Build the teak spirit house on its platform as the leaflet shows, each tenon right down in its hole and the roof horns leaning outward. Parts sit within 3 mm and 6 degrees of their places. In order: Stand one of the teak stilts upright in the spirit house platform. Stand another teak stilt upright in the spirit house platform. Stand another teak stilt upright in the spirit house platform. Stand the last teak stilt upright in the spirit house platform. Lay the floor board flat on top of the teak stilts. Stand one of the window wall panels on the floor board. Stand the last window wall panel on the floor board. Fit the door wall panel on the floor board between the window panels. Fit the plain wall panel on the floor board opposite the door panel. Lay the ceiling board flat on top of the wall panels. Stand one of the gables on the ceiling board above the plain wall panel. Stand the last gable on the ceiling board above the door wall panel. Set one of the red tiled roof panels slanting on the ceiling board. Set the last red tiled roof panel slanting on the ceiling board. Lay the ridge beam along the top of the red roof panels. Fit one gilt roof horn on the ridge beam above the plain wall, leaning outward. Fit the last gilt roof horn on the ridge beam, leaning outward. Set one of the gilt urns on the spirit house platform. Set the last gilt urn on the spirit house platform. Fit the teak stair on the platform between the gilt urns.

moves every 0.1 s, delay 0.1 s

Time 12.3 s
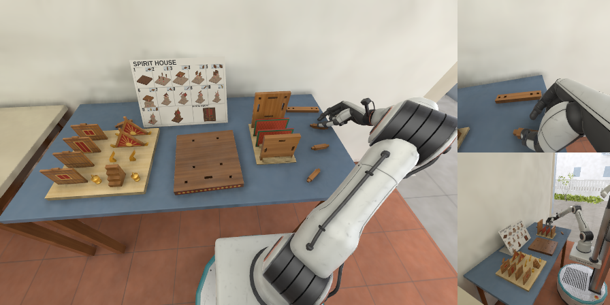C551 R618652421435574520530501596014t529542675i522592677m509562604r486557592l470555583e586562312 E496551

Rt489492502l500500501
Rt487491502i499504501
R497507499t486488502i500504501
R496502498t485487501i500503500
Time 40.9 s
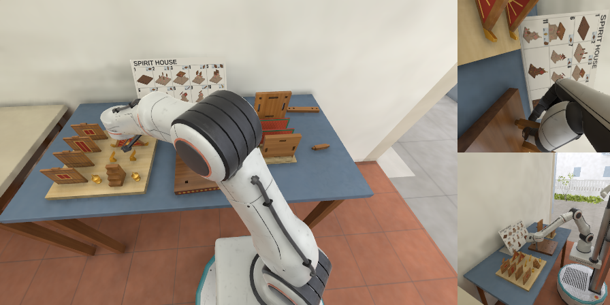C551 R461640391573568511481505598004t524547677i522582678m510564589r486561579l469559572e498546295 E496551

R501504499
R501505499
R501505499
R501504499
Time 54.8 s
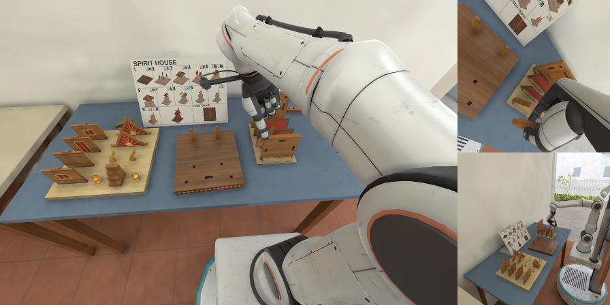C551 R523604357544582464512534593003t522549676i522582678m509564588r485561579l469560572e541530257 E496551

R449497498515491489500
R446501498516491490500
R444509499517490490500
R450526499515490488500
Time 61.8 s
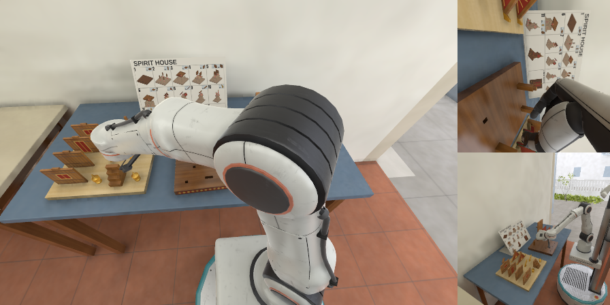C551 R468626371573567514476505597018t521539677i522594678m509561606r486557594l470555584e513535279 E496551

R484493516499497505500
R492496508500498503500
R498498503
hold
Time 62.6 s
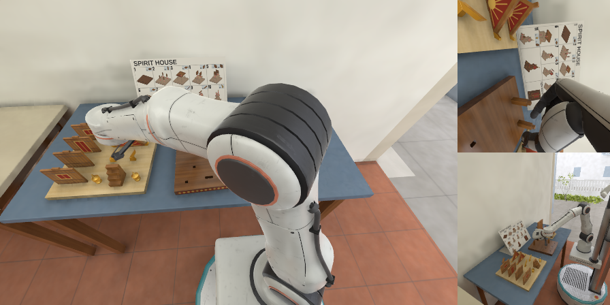C551 R464625374570570515474505596018t521539677i522594678m509561606r486557594l470555584e512536281 E496551

B502538500
B502547500
B502549500
R501499499 B502544500
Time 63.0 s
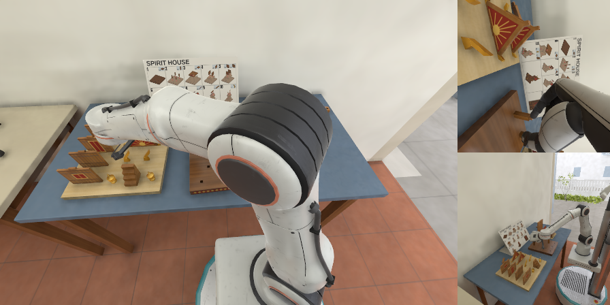C551 R465625374570570515474505596018t521539677i522594678m509561606r486557594l470555584e512536281 E496551

B502531501
B501515501
hold
hold
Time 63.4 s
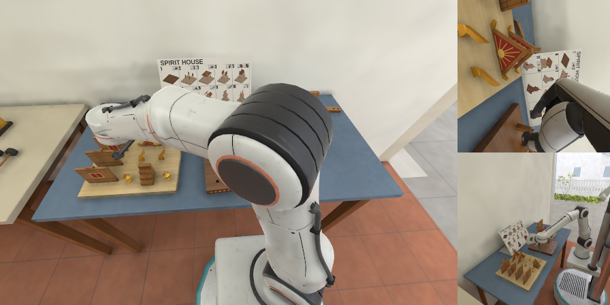C551 R465625374570569515474505596018t521539677i522594678m509561606r486557594l470555584e512536280 E496551

hold
hold
hold
hold
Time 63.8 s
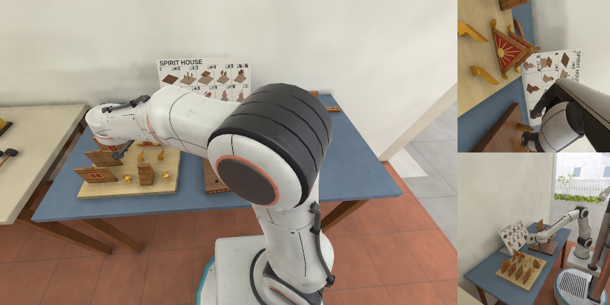C551 R465625374570570515474505596018t521539677i522594678m509561606r486557594l470555584e512536280 E496551

R495489501500499501500t500498500i500502500
R486479503499498503500t500495500i500505500
R468479507498497506500
R453486512497496507500
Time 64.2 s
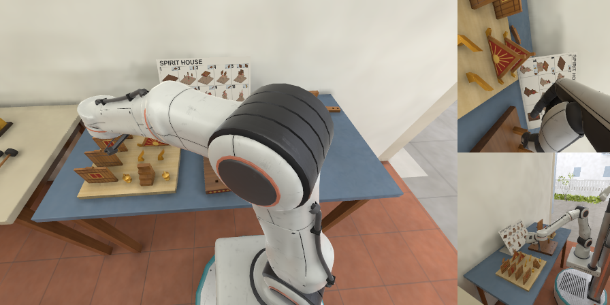C551 R457619376566573516471505596024t521535677i522598678m509562606r486557594l470555584e510536281 E496551

R446493519497494508500
R446496526497493510500
R450497534496493512500
R456498538496493512500
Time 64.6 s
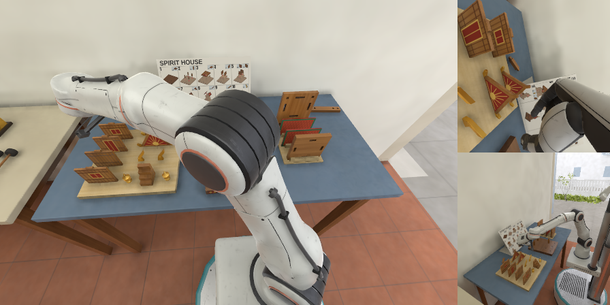C551 R431617389554583516461507592025t521534677i522599678m509562606r486557594l470555584e499544290 E496551

R463498541497493512500
R466498542498493512500
R468499543498493512500
R469502544498493512500
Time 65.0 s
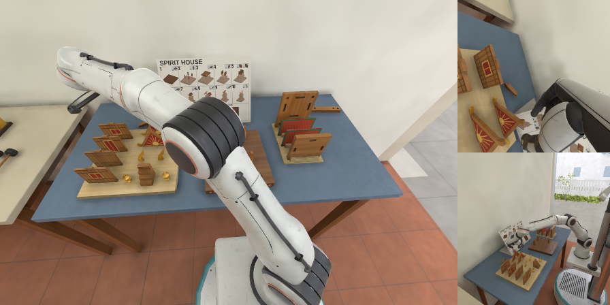C551 R416617405541590516452506588025t521534677i522599678m509562606r486557594l470555584e490555302 E496551

R472509542498494511500
R474515539498494510500
R480529531498494509500
R489543518499495509500
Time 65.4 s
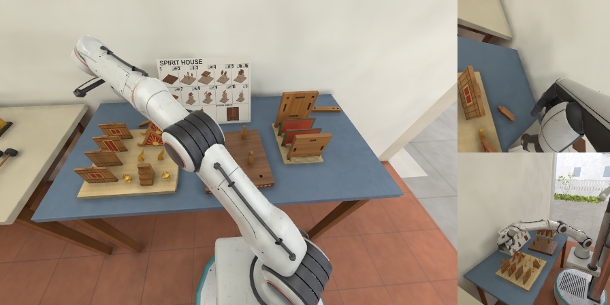C551 R405625421528595514444504583025t521534677i522599678m509562606r486557594l470555584e484572315 E496551

R496545508499497508500
R500536503500498506500
R502521501
R502508499
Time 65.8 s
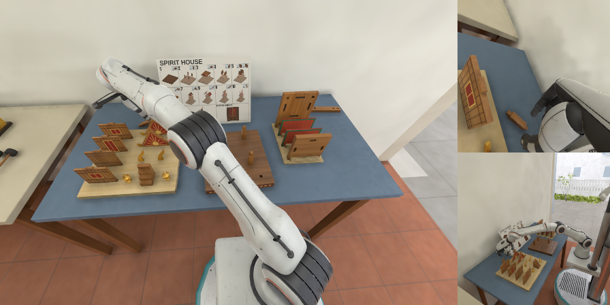C551 R403641423521597514441501581025t521534677i522599678m509562606r486557594l470555584e486571316 E496551

hold
R501499499500500501500
hold
Rt500502500
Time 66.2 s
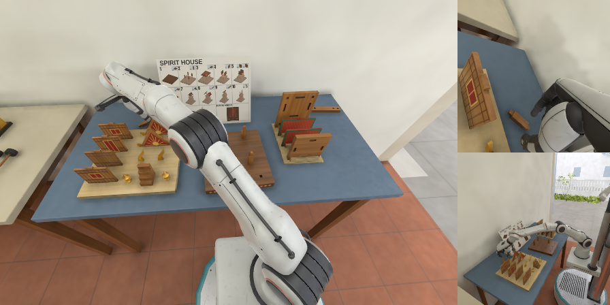C551 R403641423520597514441500581025t521534677i522599678m509562606r486557594l470555584e486570316 E496551

R499503502t500504500i500499500
R495508506500499501500t500508499i500495499m500500498r500500498l500500499
R494517507t500502500i500499500m500500499r501500500l501500500
R495522505t500498500i499499500r500500501
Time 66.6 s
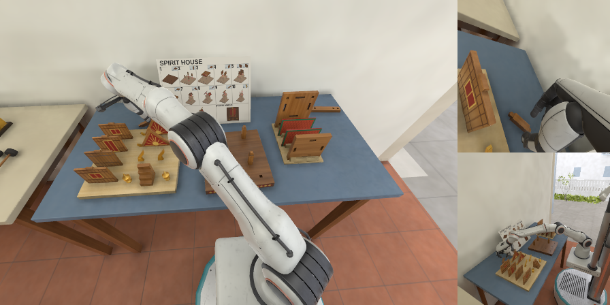C551 R401647426519597514441500580019t521539676i522597678m509562605r486557593l470555584e485575318 E496551

R497522502m500500501r500500501
R499517501l500500501
R501509500
hold
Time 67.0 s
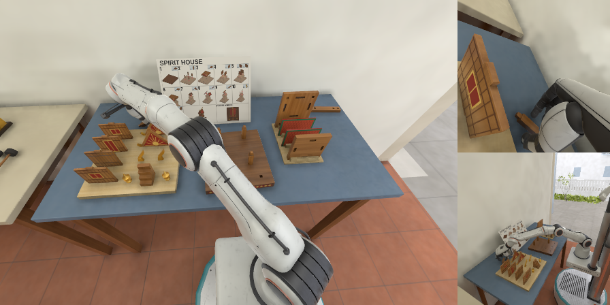C551 R400653426519597514440500580022t521536677i521597678m509561605r486557594l470555585e483578319 E496551

hold
Rt500501500
Rt500505500i500495500
hold
Rt500505500i500495500
Rt500505500i500494500
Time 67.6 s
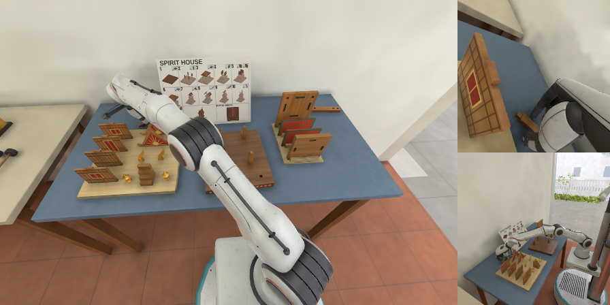C551 R400653427519597515440499580016t521540677i521594678m509561605r486557594l470555585e483578319 E496551

hold
Rt501505500i501494500
Rt500504500i501493500
Rt500504500i501492499
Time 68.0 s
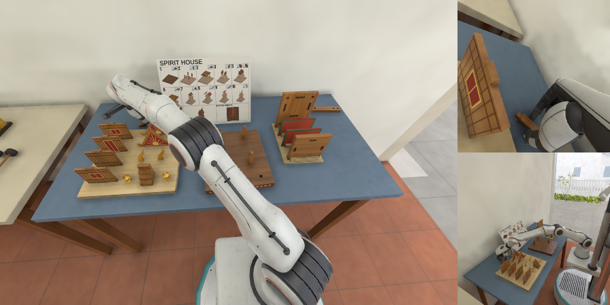C551 R400653427518597515440499580008t521546677i522589679m509562605r486557594l470555585e483577319 E496551

Rt500504500i501491499
Rt500504500i501492499
Rt500501500i500498500
Rt501508497i502491497m500500498r500500498l500500498
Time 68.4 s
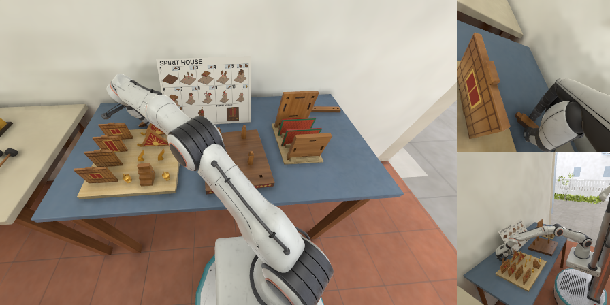C551 R400653427518597515440499580004t521548677i522585679m509562605r486557594l470555585e483577319 E496551

Rt502515495i503484494m500499495r500500496l501500496
Rt502520493i504480492r500500496l501501496
Ri503481493m500500495r500500496l501501496
Ri503481493m500500495r500500496l501501496
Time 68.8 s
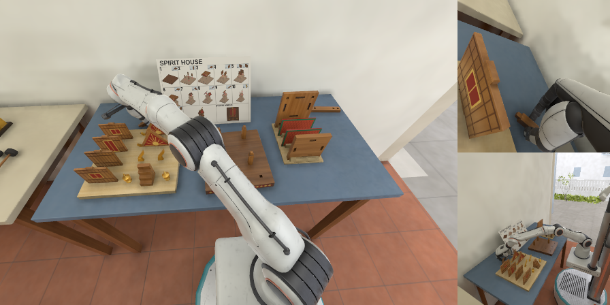C551 R400653427519597515440499580001t522550676i523583678m509561600r486557589l470556580e483577319 E496551

Rr500500496
Rm500500496r500501496l500501497
Rm500500496r500501496l500501497
R501498498
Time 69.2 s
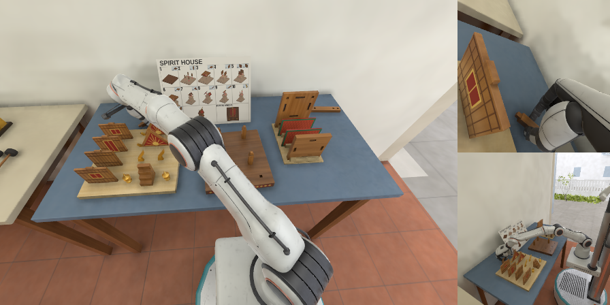C551 R400653427519597515440499580001t522550676i523583678m509562595r486558584l470557576e483577319 E496551

R501493498m500500496r499501496l500501497
R501485499t501516495i502483494m500501496
R501477499t501510497i501489497r499501497l500501498
R501477499t501508498i501491498m500502498r500502498l500501499
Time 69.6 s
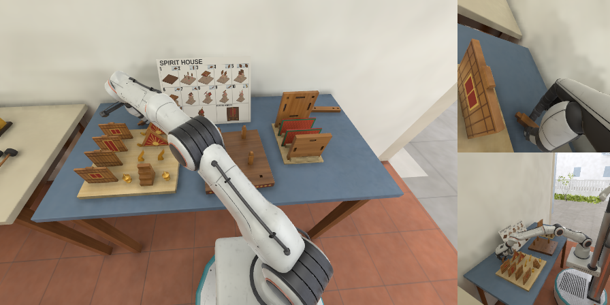C551 R400647426519597515441499580002t521550676i522584678m510563590r486559580l469559573e484577319 E496551

R501480499
R501487499r500502499
hold
hold
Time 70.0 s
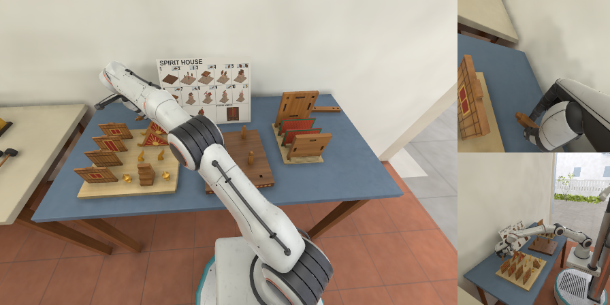C551 R400642426519597514441500580004t521549676i522584679m510564589r486561579l469559572e484576319 E496551

hold
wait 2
R502497499
hold
hold
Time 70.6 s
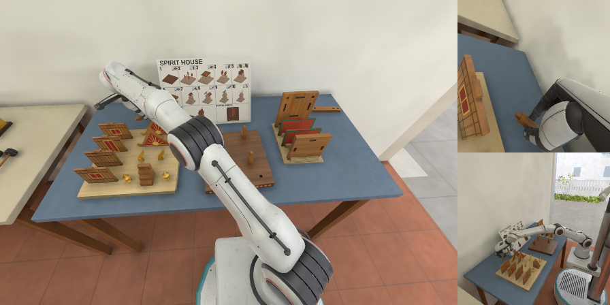C551 R400642426519597514441500580004t521549676i522584679m510564589r486561579l469559572e484576319 E496551

hold
R501488499499504502500
R502476499499508505500
R505463498498512509500t501510497i502490496
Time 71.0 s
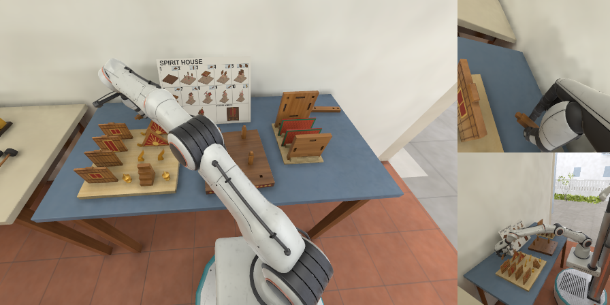C551 R400637426516598513445498584004t521549676i522584679m510564589r486561579l469559572e484575318 E496551

R509458497496517511500t501512497i502488496
R514455495494521512500t501514496i502486495
R519457491492524512500t502516495i502484495
R527462487490526511500t502517495i503482494
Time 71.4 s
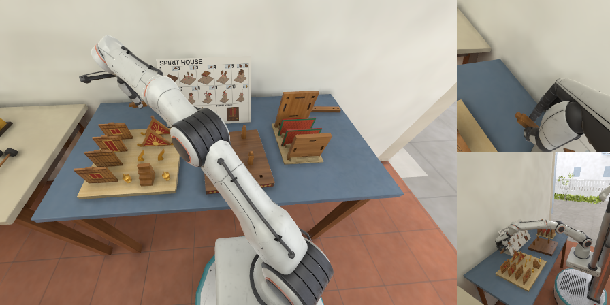C551 R406617423497600500478499598003t521550676i522583678m510564589r486561579l469559572e489568316 E496551

R532472484489526509500t502519494i503480493
R535482482488526507500
R536491480487526505500
R535499481486526503500
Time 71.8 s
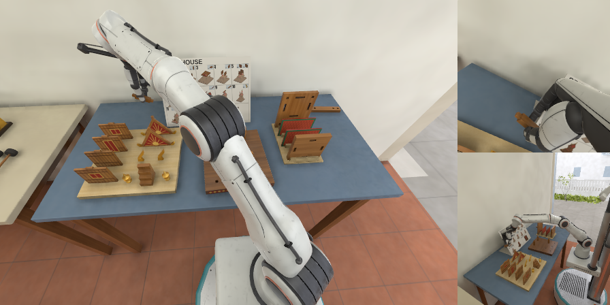C551 R417611416484598489512513598003t521550676i522583678m510564589r486561579l469559572e496558312 E496551

R534503481486527502500
R533507481487527501500
R532509481488526500500
R531510482489526499500
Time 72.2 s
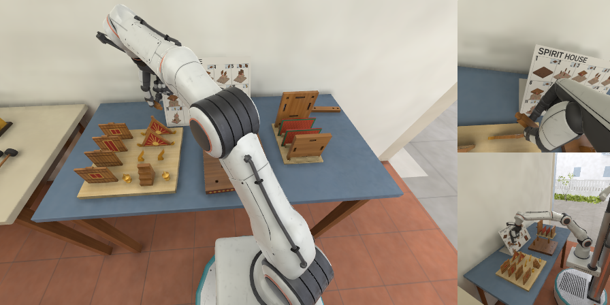C551 R432614407471594480552533579003t521550676i522583678m510564589r486561579l469559572e501553310 E496551

R532511482489528499500
R532511481489528498500
R532511481489528497500
R530511480490528496500
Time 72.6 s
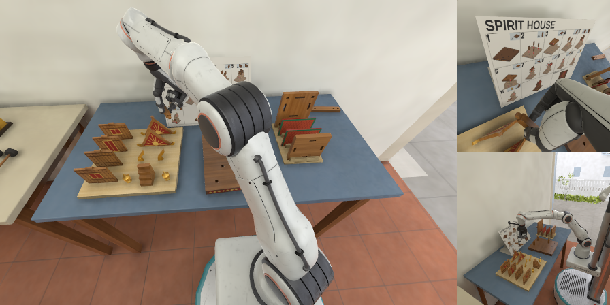C551 R443618400463591481577541549003t521550676i522583678m510564589r486561579l469559572e505550308 E496551

R530511481490528496500
R530511480490529495500
R530511480491529494500
R530511480491528492500
